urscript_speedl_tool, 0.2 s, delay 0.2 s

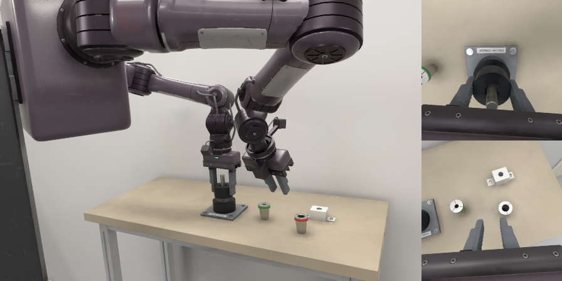R 155 302 855, 35 86 37, 73 0 -68, 27. L 15 360 1037, 0 100 0, -82 0 58, 56. Base. Camera 434, -1 19 98, 100 7 0

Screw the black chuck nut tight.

speedl(in_tool([0.000, 0.000, 0.000, 0.00, 0.00, 0.00]), a=5) # right
rq_move(193) # right
speedl(in_tool([0.003, -0.004, 0.003, -0.01, 0.00, 0.96]), a=5) # left
rq_move(148) # left
set_base([0.000, 0.000, 0.00])
